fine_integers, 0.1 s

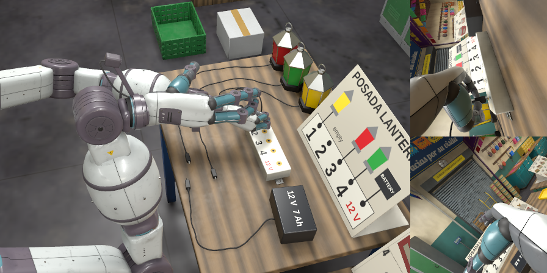R 698 -72 553, 81 55 -20, 56 -83 1, 119, tips 21 -14 152, 30 130 154, 6 130 154. L 976 214 71, 85 33 -41, -41 90 -12, 1, tips 24 -41 133, 27 -71 135, 9 -56 78. Base. Camera 438 -676 1164, 23 60 -76, 94 -34 1
69774,-7243,55288,-20843,-6461,-17140,11900,2132,-1363,15190,2994,12964,15358,576,13030,15450,97587,21416,7093,-4986,19355,1502,130,2430,-4146,13262,2705,-7081,13534,870,-5551,7829,0,0,0

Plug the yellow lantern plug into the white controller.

69841,-7231,55249,-20848,-6461,-17135,11900,2124,-1353,15192,2996,12954,15362,572,13023,15453,97724,21497,6495,-4984,19360,1518,0,2583,-4845,13012,2855,-6331,13084,870,-5554,7819,-15,5,2
